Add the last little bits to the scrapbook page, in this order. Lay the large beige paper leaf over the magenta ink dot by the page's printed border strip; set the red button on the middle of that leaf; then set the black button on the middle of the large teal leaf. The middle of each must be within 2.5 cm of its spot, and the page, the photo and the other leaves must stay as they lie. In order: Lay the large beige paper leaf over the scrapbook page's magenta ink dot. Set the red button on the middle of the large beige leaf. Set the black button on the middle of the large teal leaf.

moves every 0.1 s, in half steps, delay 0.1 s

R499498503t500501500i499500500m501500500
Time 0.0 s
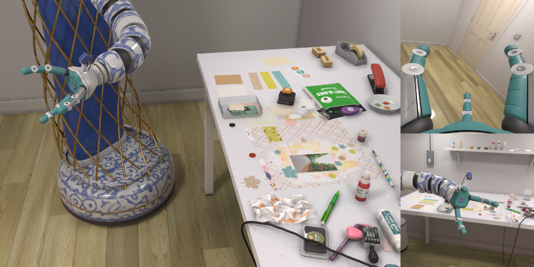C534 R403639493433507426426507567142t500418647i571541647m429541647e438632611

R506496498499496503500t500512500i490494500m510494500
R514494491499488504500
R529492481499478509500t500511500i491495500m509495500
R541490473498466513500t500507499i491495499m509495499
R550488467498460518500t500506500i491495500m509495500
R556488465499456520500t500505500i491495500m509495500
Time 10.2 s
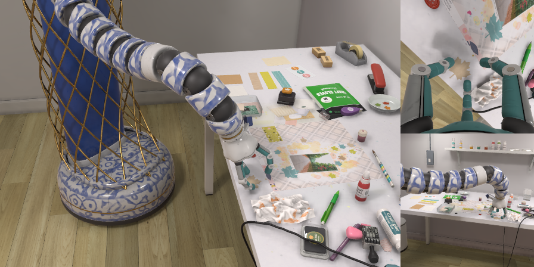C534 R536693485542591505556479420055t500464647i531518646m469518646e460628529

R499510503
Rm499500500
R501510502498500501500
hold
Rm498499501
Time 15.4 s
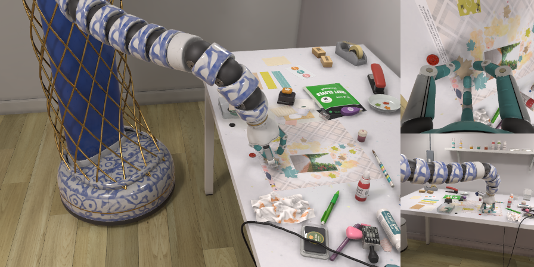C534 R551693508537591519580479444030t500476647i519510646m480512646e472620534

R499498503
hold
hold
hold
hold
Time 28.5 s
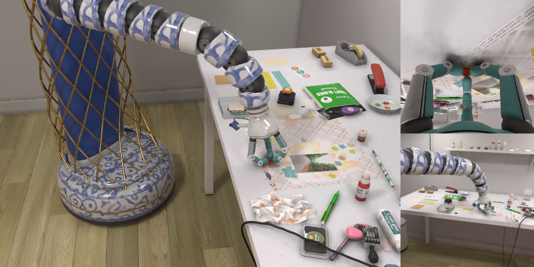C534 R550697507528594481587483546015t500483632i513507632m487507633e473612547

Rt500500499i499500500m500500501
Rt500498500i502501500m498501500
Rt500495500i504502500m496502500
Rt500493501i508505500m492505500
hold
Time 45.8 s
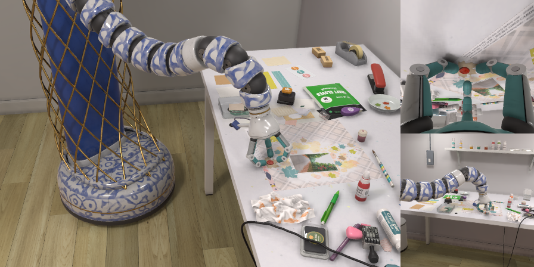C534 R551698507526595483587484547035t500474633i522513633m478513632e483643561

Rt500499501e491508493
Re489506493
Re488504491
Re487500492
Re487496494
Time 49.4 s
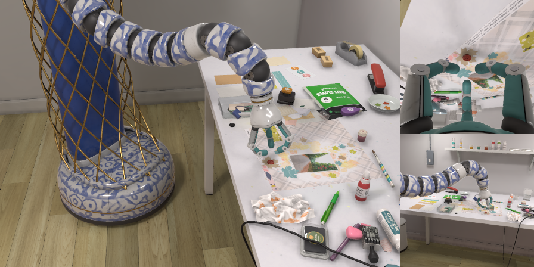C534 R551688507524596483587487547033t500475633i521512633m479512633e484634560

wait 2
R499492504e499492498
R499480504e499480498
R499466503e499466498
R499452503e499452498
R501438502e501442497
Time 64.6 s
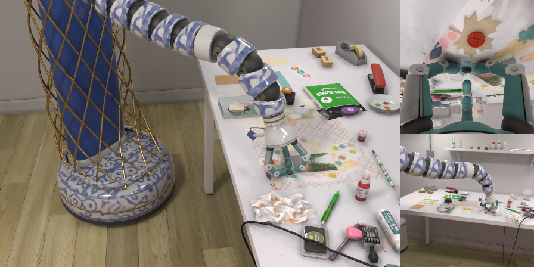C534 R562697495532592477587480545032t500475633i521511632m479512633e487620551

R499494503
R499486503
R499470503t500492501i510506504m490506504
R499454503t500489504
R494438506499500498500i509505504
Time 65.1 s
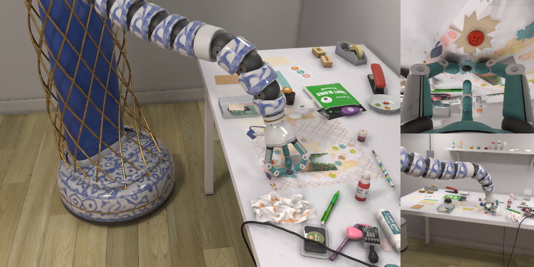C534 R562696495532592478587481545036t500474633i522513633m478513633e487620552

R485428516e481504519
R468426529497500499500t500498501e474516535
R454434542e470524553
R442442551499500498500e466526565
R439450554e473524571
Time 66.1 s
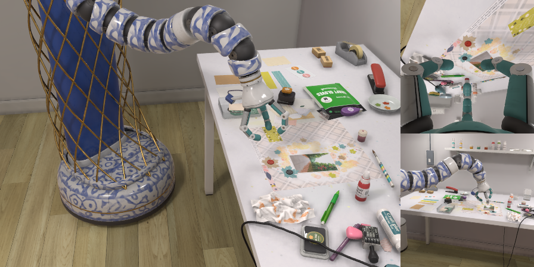C534 R545673509535591476587479545056t500464637i531518637m469518637e478629574

R486494515
hold
hold
hold
R499496503
hold
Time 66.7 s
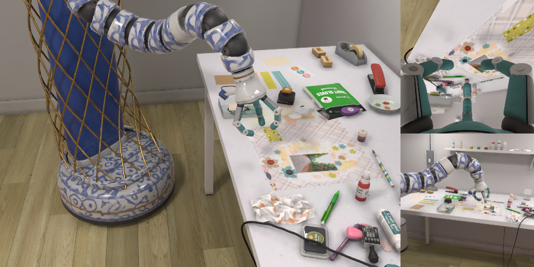C534 R543672511535591476587479545056t500464637i531518637m469518637e478630576

R501494502
hold
hold
hold
hold
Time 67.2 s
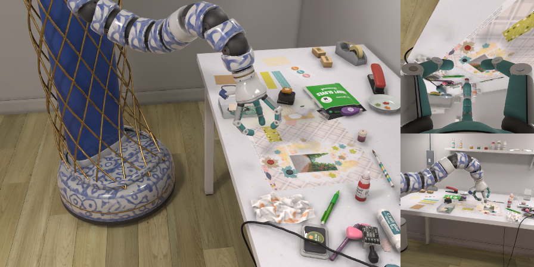C534 R543672511535591476587479545056t500464637i531518637m469518637e478629576

hold
hold
hold
hold
hold
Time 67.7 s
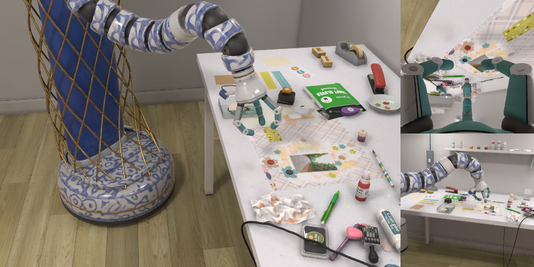C534 R543672511535591476587479545056t500464637i531518637m469518637e478629576

done
